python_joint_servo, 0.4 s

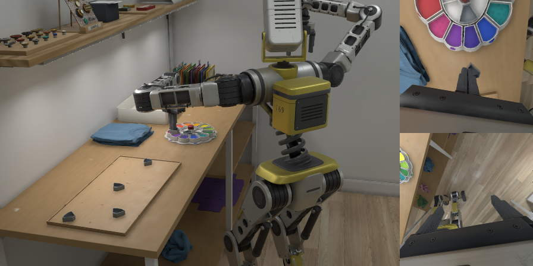R joints -7 128 31 106 -48 97 -149, 340 -317 1154, 0 0 -100, 0 -100 0, 110. L joints 77 50 -80 97 82 -90 -25, 464 245 873, 0 0 -100, -94 -33 0, 1. Torso joints 374. Base. Camera -1305 1032 1588, 83 -43 -36, -47 -88 -2
right.servo_j([-0.120, 2.226, 0.537, 1.845, -0.839, 1.695, -2.596])
right.gripper.move(0.110)
left.servo_j([1.338, 0.875, -1.405, 1.691, 1.425, -1.579, -0.433])
left.gripper.move(0.001)
torso.move(0.374)
base.move(0.000, 0.000, 0.000)

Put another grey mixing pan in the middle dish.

right.servo_j([-0.121, 2.225, 0.537, 1.845, -0.839, 1.695, -2.597])
left.servo_j([1.385, 0.477, -1.406, 1.206, 1.392, -1.588, -0.595])
left.gripper.move(0.000)
